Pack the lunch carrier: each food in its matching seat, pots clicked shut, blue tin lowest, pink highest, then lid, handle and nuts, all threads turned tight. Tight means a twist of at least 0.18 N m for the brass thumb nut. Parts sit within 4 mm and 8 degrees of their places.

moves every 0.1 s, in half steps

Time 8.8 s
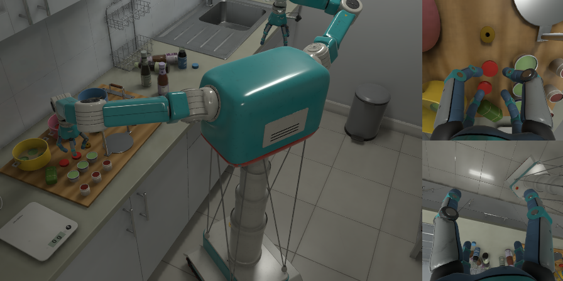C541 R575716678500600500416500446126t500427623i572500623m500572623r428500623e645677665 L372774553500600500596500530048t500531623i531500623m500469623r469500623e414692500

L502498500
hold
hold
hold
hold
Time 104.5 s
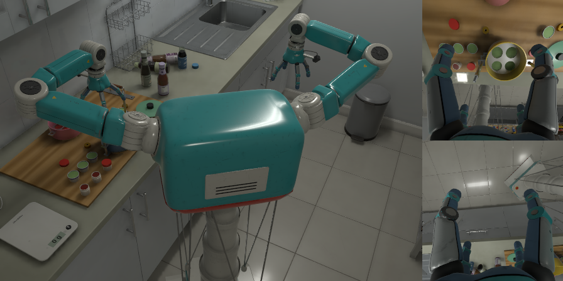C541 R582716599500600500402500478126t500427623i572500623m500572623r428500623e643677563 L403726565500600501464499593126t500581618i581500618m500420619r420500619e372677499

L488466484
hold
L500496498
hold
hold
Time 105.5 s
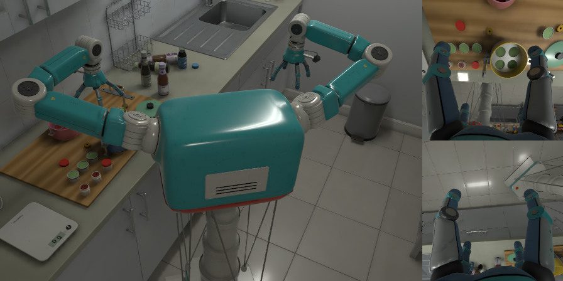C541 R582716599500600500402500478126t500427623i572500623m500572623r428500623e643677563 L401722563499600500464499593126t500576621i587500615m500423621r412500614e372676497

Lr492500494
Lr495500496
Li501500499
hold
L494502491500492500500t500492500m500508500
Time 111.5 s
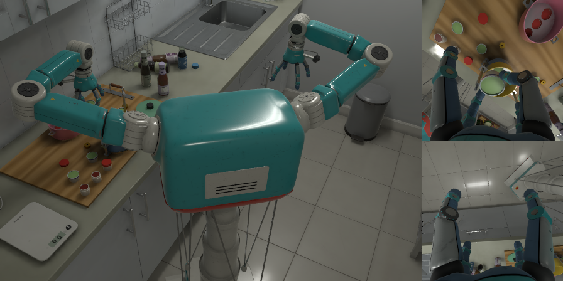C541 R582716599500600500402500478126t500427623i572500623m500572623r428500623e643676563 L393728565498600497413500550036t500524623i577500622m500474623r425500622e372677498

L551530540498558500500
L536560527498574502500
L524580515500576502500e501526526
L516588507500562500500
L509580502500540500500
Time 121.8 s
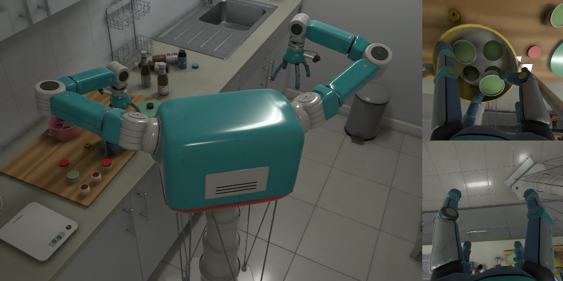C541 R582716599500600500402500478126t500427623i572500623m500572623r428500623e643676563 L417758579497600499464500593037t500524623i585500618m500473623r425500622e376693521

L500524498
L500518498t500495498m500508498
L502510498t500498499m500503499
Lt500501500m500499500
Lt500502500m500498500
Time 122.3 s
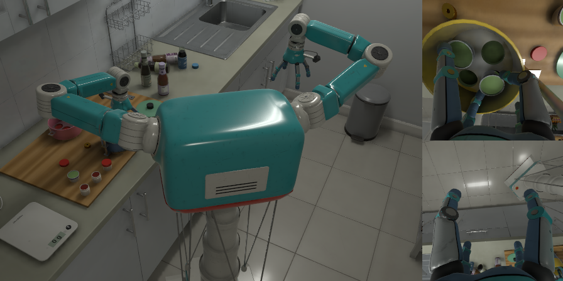C541 R582716599500600500402500478126t500427623i572500623m500572623r428500623e643676563 L417762579497600499464500593038t500524623i585500618m500472623r425500622e377695522

Lt500503500m500497500
Lt500503500
L500498500
Lt500502500m500497500
Lt500502500
L500494500t500503500
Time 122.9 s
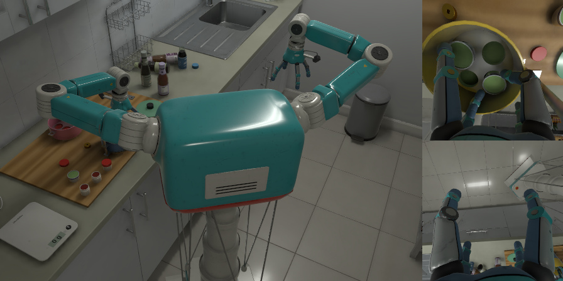C541 R582716599500600500402500478126t500427623i572500623m500572623r428500623e643676563 L416762579497600499464500593043t500527623i585500618m500470623r425500622e377695522

L500474500
L498454498m500498500
L485448497500506500500t500502500i504500497m500501500r493500497e498470490
L465452497500514500500t500504500i507500494m500498500r486500492
L427462495500530500500r486500492
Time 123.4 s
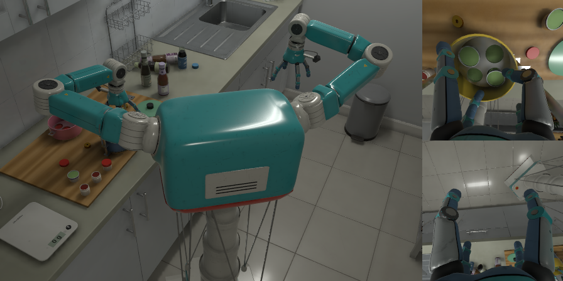C541 R582716599500600500402500478126t500427623i572500623m500572623r428500623e643676563 L413753579497600499469500595049t500531623i586500617m500468623r419500619e376689519

L396472493500542500500r487500492
L379478491500550500500i504500497r491500494
L378482485500554498500i505500496r494500495
L382492472500560498500i509500492
L395506457500562498500i508500493r498500498
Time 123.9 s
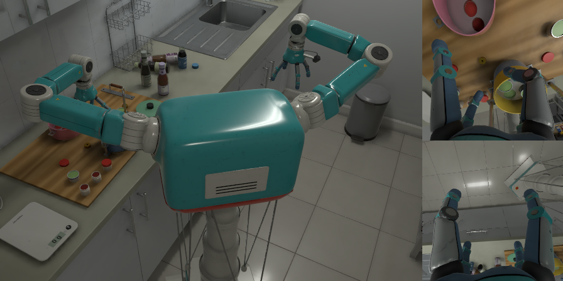C541 R582716599500600500402500478126t500427623i572500623m500572623r428500623e643676563 L383748576498600500514500599053t500533623i590500614m500466623r407500611e371686505

L419520437500560500500
L446532419500560500500
L477538399500564500500
L498538386500566498500r497500497
L516534380498566498500i503500497
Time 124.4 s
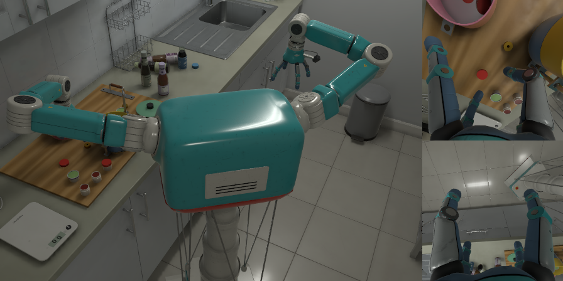C541 R582716599500600500402500478126t500427623i572500623m500572623r428500623e643676563 L370756557499600501561500579053t500533623i594500610m500466623r406500611e371681484

L524532382498564500500
L529536386500560500500
L527536396500556498500
L521534424498540498500
L511528455498524498500
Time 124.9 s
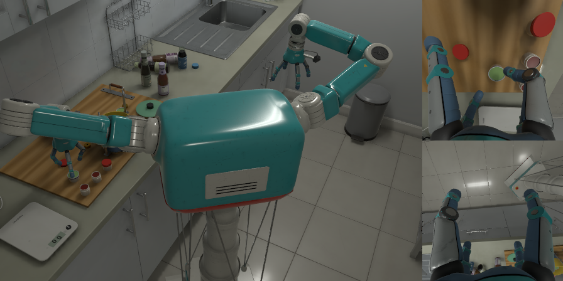C541 R582716599500600500402500478126t500427623i572500623m500572623r428500623e643676563 L376767526500600500594500533054t500533623i594500610m500466623r406500611e377670468

L506516480
L501502494500504500500
hold
hold
L500498500
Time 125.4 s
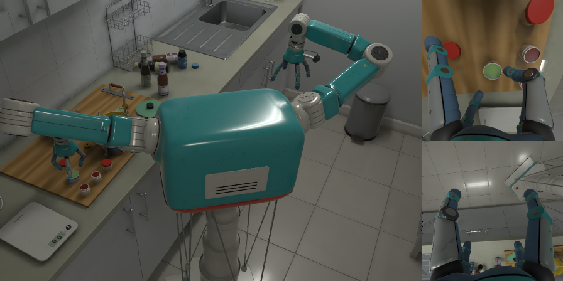C541 R582716599500600500402500478126t500427623i572500623m500572623r428500623e643676563 L377769523500600500596500528054t500533623i594500610m500466623r406500611e377670467

hold
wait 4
L500500500
hold
hold
L500500500
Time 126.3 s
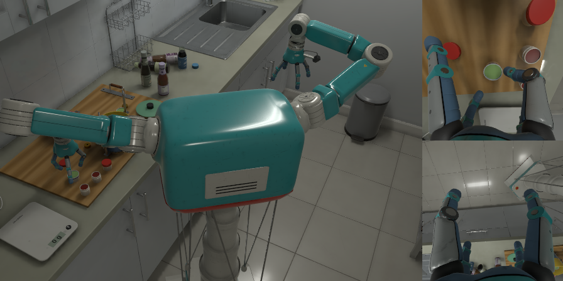C541 R582716599500600500402500478126t500427623i572500623m500572623r428500623e643676563 L377769523500600500596500528054t500533623i594500610m500466623r406500611e377670467

L500512500
L500528500
L500538500
L500540500
L502534498
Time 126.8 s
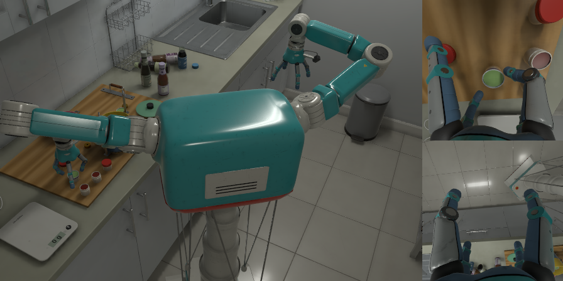C541 R582716599500600500402500478126t500427623i572500623m500572623r428500623e643676563 L377777524500600500596500528054t500533623i594500610m500466623r406500611e374674471

L502526498t500497500i502500498m500504500
L500514498t500496500
L500504500t500496500m500504500
Lt500496500m500504500
Lt500496500m500504500
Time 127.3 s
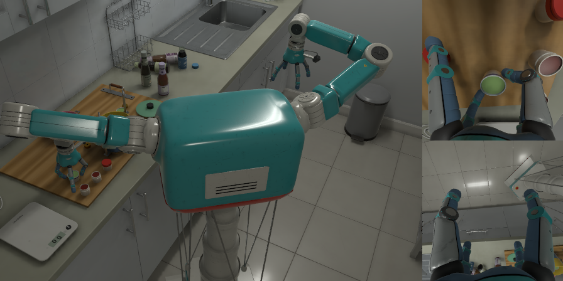C541 R582716599500600500402500478126t500427623i572500623m500572623r428500623e643676563 L377781524500600500596500528045t500529623i594500611m500470623r406500611e373676472

Lt500496500m500504500
L500498498t500496500m500504500
Lt500498500m500504500
Lm500502499r497500498
L500498498500498500500t500496498i501500499m500507497r499500499
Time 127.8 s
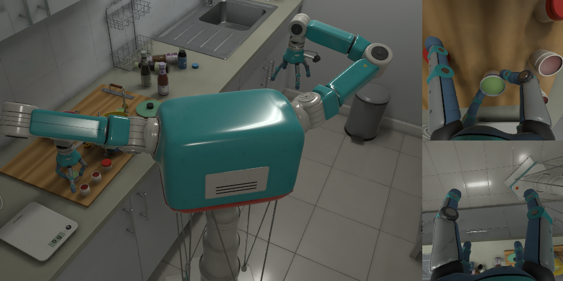C541 R582716599500600500402500478126t500427623i572500623m500572623r428500623e643676563 L377781524500600500596500528038t500526623i594500611m500474623r406500611e373676472

Lt500493497i497500502m500510496r503500502
L500498500i495500504r505500504
L500494500i495500504r505500504
L502480500i497500502r505500504
L501464504i498500501r506500504
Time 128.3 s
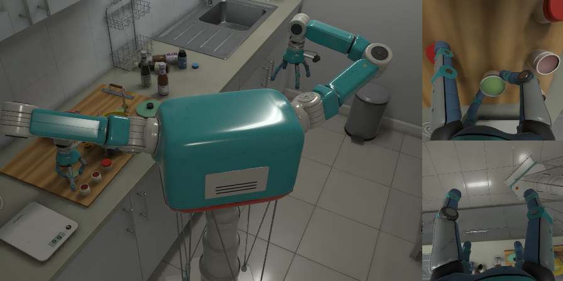C541 R582716599500600500402500478126t500427623i572500623m500572623r428500623e643676563 L377779524500600500596500529036t500525622i586500617m500475622r411500615e374676472

L496442521i498500501r506500504
L491424545502498502500i497500502r506500504
L488418570502496502500i495500503r506500503
L488418586502494500500
L499418592502494500500
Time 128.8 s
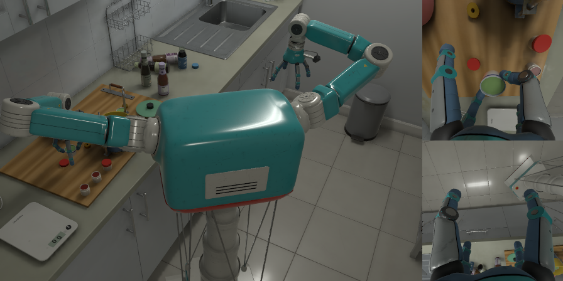C541 R582716599500600500402500478126t500427623i572500623m500572623r428500623e643676563 L375759540500600501595500532036t500525622i581500620m500475622r420500620e374674473

L515418591502494500500i498500501r504500502
L537420586502494500500e488518558
L554424581500492502500
L571426575502492502500i498500501r502500501
L582436569502494500500
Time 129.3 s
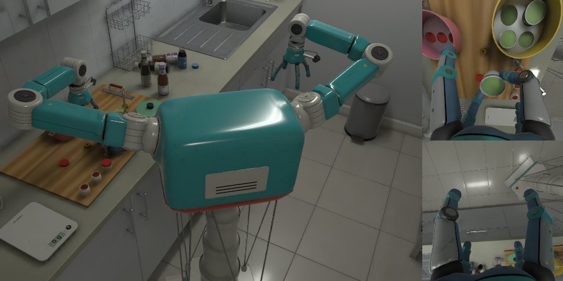C541 R582716599500600500402500478126t500427623i572500623m500572623r428500623e643676563 L386741560499600502593500537036t500525622i580500620m500475622r424500622e371679488

L581454567502494500500
L576476568502492502500
L561510565502492502500
L545542560502494502500
L528566547502496500500
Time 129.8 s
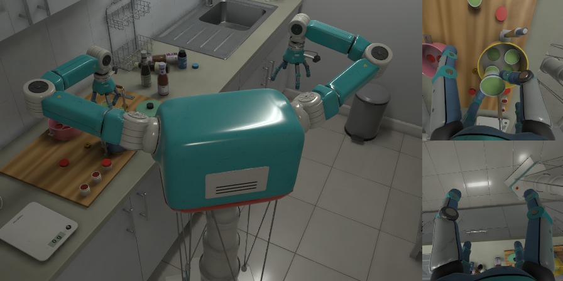C541 R582716599500600500402500478126t500427623i572500623m500572623r428500623e643676563 L404739578498600504590500543036t500525622i579500621m500475622r424500622e373685511

L517576533502498500500e508534537
L507566515e504526520
L503546504e502516508
L502524498502500500500e500508502
Le500502500
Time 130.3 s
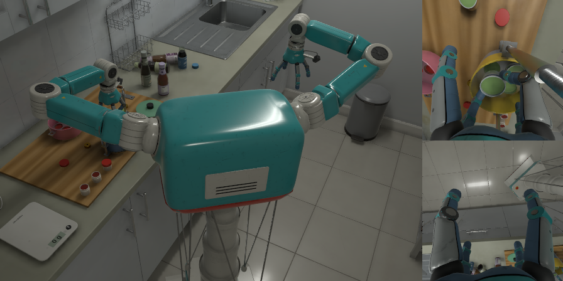C541 R582716599500600500402500478126t500427623i572500623m500572623r428500623e643677563 L406754583498600505590500544036t500525622i578500621m500475622r424500622e374691516

hold
L500496498
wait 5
L502496498
hold
hold
hold
L500506502
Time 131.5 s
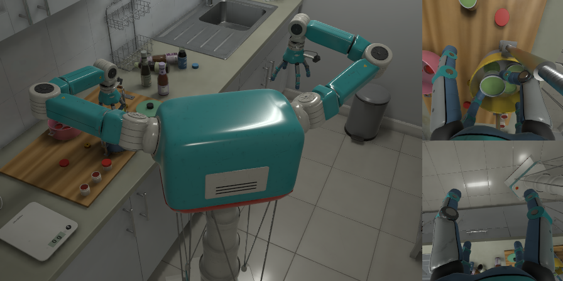C541 R582716599500600500402500478126t500427623i572500623m500572623r428500623e643676563 L406754583498600505590499544036t500525622i578500621m500475622r424500622e374691516

L499516506
L499526504
L498532500
L500530498
L502520498t500495499i499500500m500507498
